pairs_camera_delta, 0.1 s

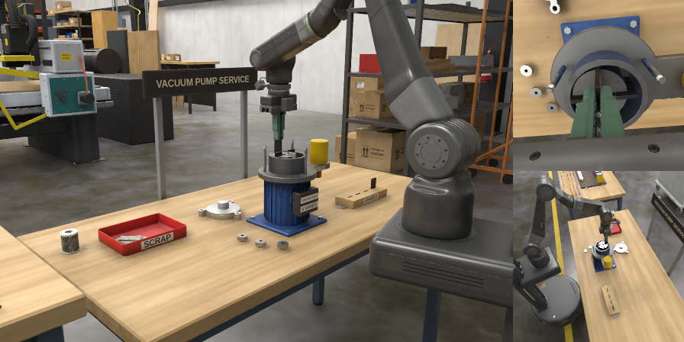R 66 -105 1394, 0 97 25, 72 -17 67, 4. Base. Camera 514, 0 -97 -25

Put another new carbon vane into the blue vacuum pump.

position x=+0 y=+3 z=+1 rotation rx=+0.0 ry=+0.0 rz=-0.1 grip=-4 | base forward=+0 left=+0 turn_left=+0.0
